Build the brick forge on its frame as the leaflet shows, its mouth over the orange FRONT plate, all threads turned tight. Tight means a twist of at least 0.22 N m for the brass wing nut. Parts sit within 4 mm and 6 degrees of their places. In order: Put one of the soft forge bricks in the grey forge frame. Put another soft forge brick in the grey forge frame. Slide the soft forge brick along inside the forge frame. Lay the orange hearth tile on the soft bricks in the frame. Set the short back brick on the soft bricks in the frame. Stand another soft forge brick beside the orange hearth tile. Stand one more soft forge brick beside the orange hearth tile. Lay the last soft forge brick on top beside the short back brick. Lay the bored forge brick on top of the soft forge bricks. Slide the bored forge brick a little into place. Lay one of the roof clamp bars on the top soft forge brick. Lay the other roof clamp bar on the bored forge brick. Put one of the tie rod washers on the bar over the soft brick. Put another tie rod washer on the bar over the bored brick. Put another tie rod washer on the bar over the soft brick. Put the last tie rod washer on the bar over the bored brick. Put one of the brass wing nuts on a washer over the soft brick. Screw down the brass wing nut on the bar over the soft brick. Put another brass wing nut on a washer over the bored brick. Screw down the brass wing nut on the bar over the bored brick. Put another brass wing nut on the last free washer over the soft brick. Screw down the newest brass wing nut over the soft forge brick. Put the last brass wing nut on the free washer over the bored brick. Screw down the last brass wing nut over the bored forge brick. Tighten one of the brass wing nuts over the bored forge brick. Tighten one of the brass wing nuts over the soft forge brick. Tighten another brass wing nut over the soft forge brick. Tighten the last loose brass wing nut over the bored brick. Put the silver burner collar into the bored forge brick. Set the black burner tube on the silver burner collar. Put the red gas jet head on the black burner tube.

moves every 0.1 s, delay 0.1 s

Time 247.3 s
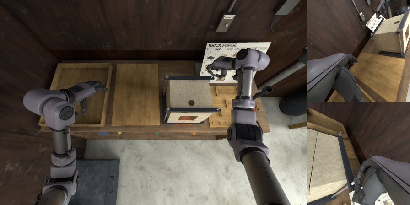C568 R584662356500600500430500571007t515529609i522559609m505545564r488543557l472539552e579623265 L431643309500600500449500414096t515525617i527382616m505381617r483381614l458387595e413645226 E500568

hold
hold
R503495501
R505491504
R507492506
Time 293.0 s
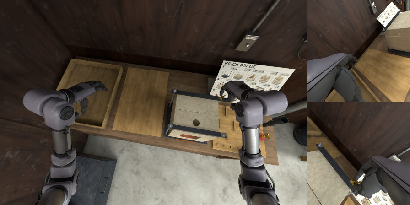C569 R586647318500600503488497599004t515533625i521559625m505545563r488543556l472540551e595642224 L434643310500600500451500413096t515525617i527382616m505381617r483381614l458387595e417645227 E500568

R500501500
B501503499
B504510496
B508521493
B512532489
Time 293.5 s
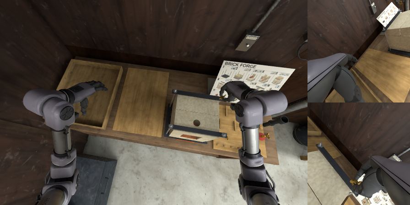C569 R584649316500600503489497599004t515533625i521559625m505545563r488543556l472540551e592644222 L432644309500600500450500414096t515525617i527382616m505381617r483381614l458387595e414646226 E500568

B515541486
B519548483
B522555480
B523558479
B523560479
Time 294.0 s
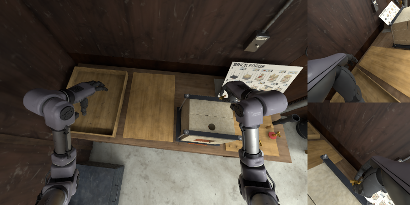C568 R584648317500600503490497599004t515533625i521559625m505545563r488543556l472540551e594643222 L432643311499600500449500414096t515525617i527382616m505381617r483381614l458387595e417645226 E500568

B524561479
B523558479
Rt502513496i499488496 B522553480
B519548483
B515540486
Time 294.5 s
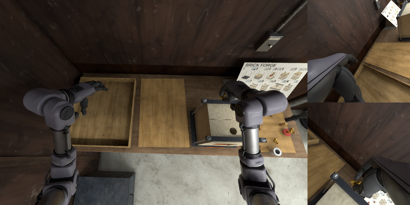C569 R581647313500600503490497599004t515533625i521559626m505545563r488543556l472540551e591643218 L429643307499600500449500414096t515525617i527382616m505381617r483381614l458387595e413645223 E500568

B512532489
B509522492
B505511496
hold
hold
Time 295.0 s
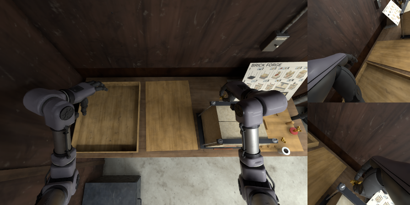C569 R587649314500600503489497599003t514534624i521559626m505545563r488543556l472540551e595645220 L435645307500600500450500414096t515525617i527382616m505381617r483381614l458387595e418647224 E500568

hold
hold
R500502500
R498511499
R496519499
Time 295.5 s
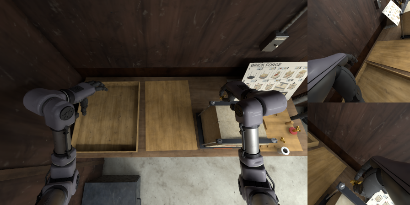C569 R587650314500600503489497599003t514534624i521559626m505545563r488543556l472540551e595645220 L435645307500600500450500414096t515525617i527382616m505381617r483381614l458387595e418647224 E500568

R497516499
R499508500
R500503500
hold
hold
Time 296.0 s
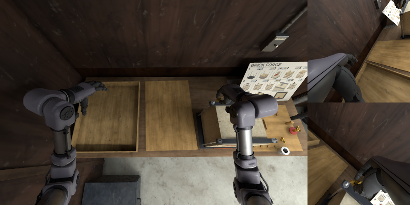C569 R586656314500600503489497599003t514534624i521559626m505545563r488543556l472540551e591647217 L435645307500600500450500414096t515525617i527382616m505381617r483381614l458387595e418647224 E500568

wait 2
R494502499
R488504498
R489505498
R496505499
R500503500
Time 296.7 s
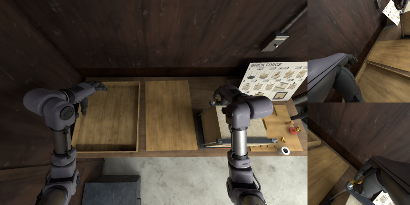C569 R583657313500600503489497599003t514534624i521559626m505545563r488543556l472540551e585649217 L435645307500600500450500414096t515525617i527382616m505381617r483381614l458387595e418647224 E500568

hold
hold
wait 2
R500501500
R500502500t504512496
R500503500
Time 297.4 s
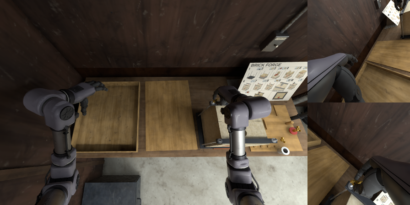C569 R583659313500600503489497599003t514534624i521559626m505545563r488543556l472540551e585649217 L435645307500600500450500414096t515525617i527382616m505381617r483381614l458387595e418647224 E500568

hold
R500502500
R500502500
R500502500
R500502500
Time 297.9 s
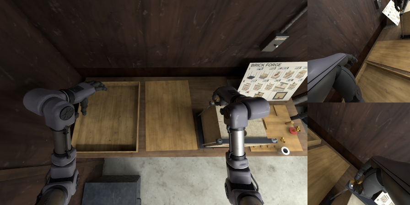C569 R583660313500600503489497599003t515534624i522559626m505545563r488543556l472540551e584650216 L435645307500600500450500414096t515525617i527382616m505381617r483381614l458387595e418647224 E500568

R500503500
R500503500
R500504500
R500506500
R500506500
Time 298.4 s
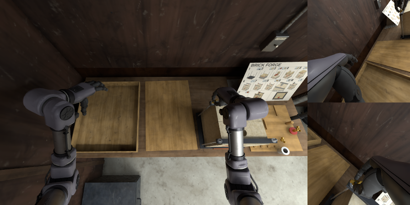C569 R583662313500600503489497599003t515534624i522559626m505545563r488543556l472540551e584650215 L435645307500600500450500414096t515525617i527382616m505381617r483381614l458387595e418647224 E500568

R500504500
R500500500
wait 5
Rt502509497i499490496
Rt501504499i500496499
Rt500499500i500501500
hold
Rt500499500i500501500
Ri500501500
Rt500497500i500502500
Rt501494500i501506500m500499503r500499502l500499502
Rt501491500i501509500m500499506r500498506l501498505
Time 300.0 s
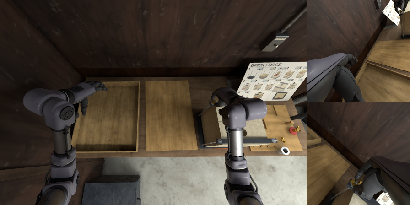C569 R583663313500600503489497599007t515531624i522562626m505545563r488543556l472540551e584650215 L435645307500600500450500414096t515525617i527382616m505381617r483381614l458387595e418647224 E500568

Rt500490500i501510500m500498508r500497507l501497506
Rt500492500i501508500m500499507r500498506l500498505
Rm500500505r500499504l500500504
Rr500500503
hold
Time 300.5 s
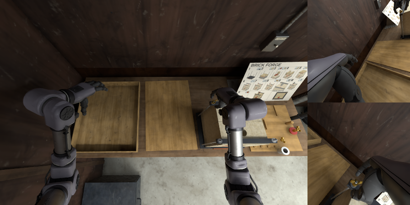C569 R583663313500600503489497599024t515519624i523574626m505543573r489540564l473537558e584650215 L435645307500600500450500414096t515525617i527382616m505381617r483381614l458387595e418647224 E500568

Rm500500501l500500501
hold
R500499499
R499497495498500500500
R499496490497500500500
R504497493497500500500
R510499498
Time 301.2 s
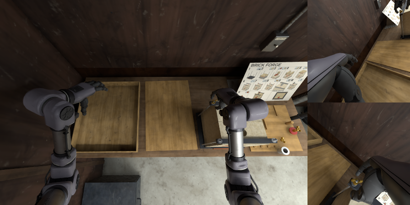C569 R582662311500600501489499599025t515518624i523574626m505544574r489540566l473538560e584650214 L435645307500600500450500414096t515525617i527382616m505381617r483381614l458387595e418647224 E500568

R512500499
R511500495
R510500492
R509500489i500498499
R505501487
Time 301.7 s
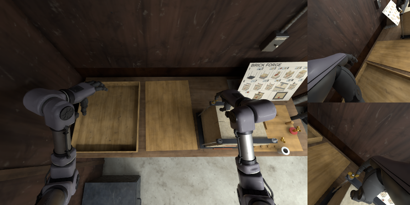C569 R587661309500600500489500599027t515518624i523577626m505544574r489540566l473538560e595646211 L435645307500600500450500414096t515525617i527382616m505381617r483381614l458387595e418647224 E500568

R501501487i500495499
R497500488i500494499
R494500490i499493499
R490501494500500500500i499493499
R487501497
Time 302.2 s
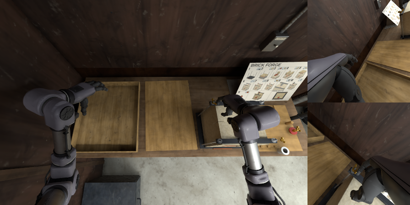C569 R588661302500600500489500599026t515518624i523576625m505544574r489540566l473538560e599644204 L435645307500600500450500414096t515525617i527382616m505381617r483381614l458387595e418647224 E500568

R486500501i500497500
R487500505
R489501508i500501501
R491501511i500503501
R494501512i501505501
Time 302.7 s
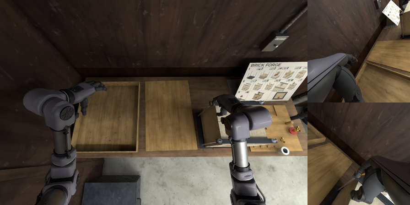C569 R582661304500600500489500599022t515518624i522569625m505544574r489540566l473538560e587650208 L435645307500600500450500414096t515525617i527382616m505381617r483381614l458387595e418647224 E500568

R498501513i501507501
R503500512i501508501
R507500511i501509501
R510500507
R512500503i501506501
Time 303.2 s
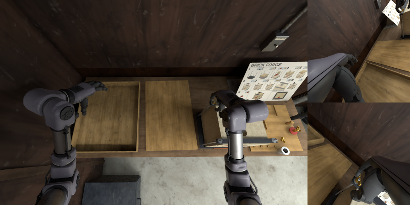C569 R582662309500600500489500599025t515519624i523573626m505544574r489540566l473538560e584650214 L435645307500600500450500414096t515525617i527382616m505381617r483381614l458387595e418647224 E500568

R514500499
R514500496i500502500
R512500492i500499499
R508500489i500496499
R505500487i500495499
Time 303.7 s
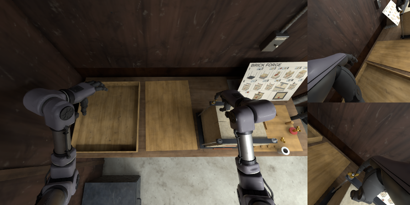C569 R588662308500600500489500599029t515518624i524581626m505544574r489540566l473538560e595646211 L435645307500600500450500414096t515525617i527382616m505381617r483381614l458387595e418647224 E500568

R501500487i499493500
R497500488i499492500
R493501490i499491499
R490501492i499491499
R487501496i499493499
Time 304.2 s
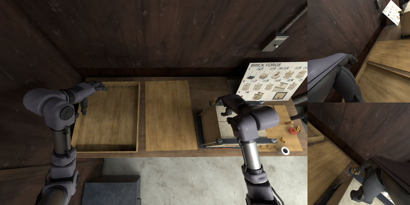C569 R588662303500600500489500599027t515518624i523577626m505544574r489540566l473538560e598645204 L435645307500600500450500414096t515525617i527382616m505381617r483381614l458387595e418647224 E500568

R486500501
R487501505
R489501508i500501500
R490501510i500503501
R494501511i501505501
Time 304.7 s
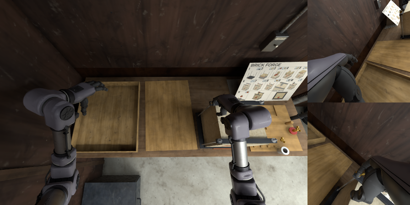C569 R582662304500600500489500599022t515518624i522568625m505544574r489540566l473538560e586650208 L435645307500600500450500414096t515525617i527382616m505381617r483381614l458387595e418647224 E500568

R498501513i501507501
R503500512i501508501
R506500510i501509501
R510500506i501508501
R512500503i501506501
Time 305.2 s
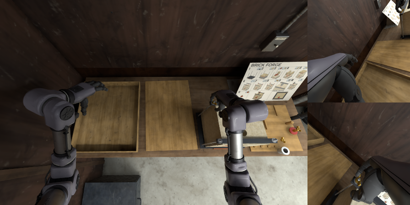C569 R582662310500600500489500599024t515519624i523573625m505544574r489540566l473538560e584650214 L435645307500600500450500414096t515525617i527382616m505381617r483381614l458387595e418647224 E500568

R513500499
R513500495i500502500
R512500491i500499499
R509500489i500497499
R505500488i500495499
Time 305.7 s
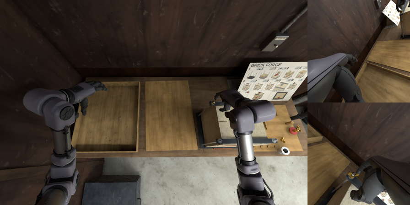C569 R588662308500600500489500599029t515518624i524581626m505544574r489540566l473538560e595646210 L435645307500600500450500414096t515525617i527382616m505381617r483381614l458387595e418647224 E500568

R501501487i499494500
R496501488i499492500
R493501489i499491500
R490501492i499491499
R488501496i499493499
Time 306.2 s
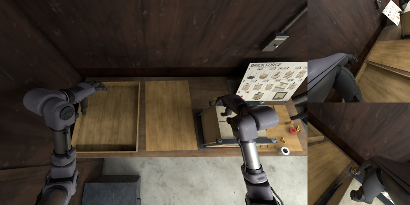C569 R588662303500600500489500599027t515518624i523577626m505544574r489540566l473538560e598645204 L435645307500600500450500414096t515525617i527382616m505381617r483381614l458387595e418647224 E500568

R486500501i500495499
R486500504i500498500
R488501507
R491501511i500503501
R494501512i501505501
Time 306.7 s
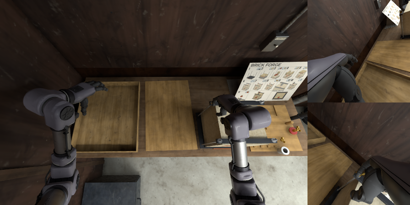C569 R582662304500600500489500599022t515518624i522568625m505544574r489540566l473538560e586650207 L435645307500600500450500414096t515525617i527382616m505381617r483381614l458387595e418647224 E500568

R498501512i501507501
R502500511i501508501
R506500510i501510501
R510500507i501509501
R512500503i501507500
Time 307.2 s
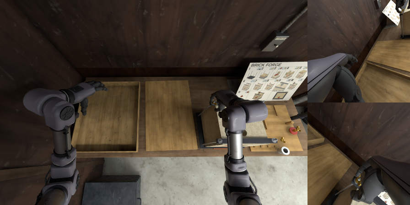C569 R582662309500600500489500599024t515519624i523572625m505544574r489540566l473538560e584650214 L435645307500600500450500414096t515525617i527382616m505381617r483381614l458387595e418647224 E500568

R514500499
R513500495i500502500
R511500491i500499500
R509501489i500497500
R505501488i500495500
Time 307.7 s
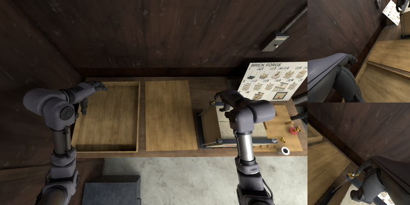C569 R588662308500600500489500599029t515518624i524581626m505544574r489540566l473538560e594646210 L435645307500600500450500414096t515525617i527382616m505381617r483381614l458387595e418647224 E500568

R501500487i499493500
R499500491i499492500
Ri499491499
Ri499491499
R500501498
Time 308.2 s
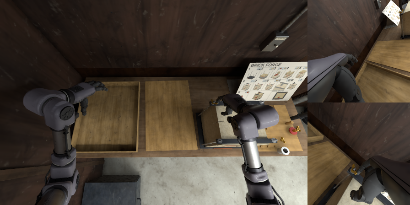C569 R589662304500600500489500599027t515518624i523578626m505544574r489540566l473538560e599644205 L435645307500600500450500414096t515525617i527382616m505381617r483381614l458387595e418647224 E500568

Ri499494499
hold
hold
hold
R497500496i500499500
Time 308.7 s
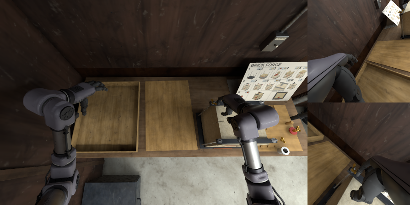C569 R589662304500600500489500599024t515518624i523572625m505544574r489540566l473538560e599644205 L435645307500600500450500414096t515525617i527382616m505381617r483381614l458387595e418647224 E500568

R493500493
R490500494i500500501
R489500497
R488500501
R488500503i500501500
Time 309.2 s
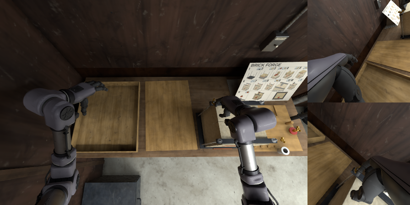C569 R586662302500600500489500599024t515519624i523572626m505544574r489540566l473538560e595647204 L435645307500600500450500414096t515525617i527382616m505381617r483381614l458387595e418647224 E500568

R489500506
R491501509i500503500
R493501512i501504500
R496500512i501506500
R500500511
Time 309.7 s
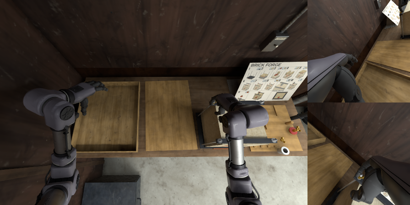C569 R581662305500600500489500599023t515519624i523570625m505544574r489540566l473538560e583651209 L435645307500600500450500414096t515525617i527382616m505381617r483381614l458387595e418647224 E500568

R503500511i501507500
R506500510i501507500
R509500507
R511500503
R512500500i500502501
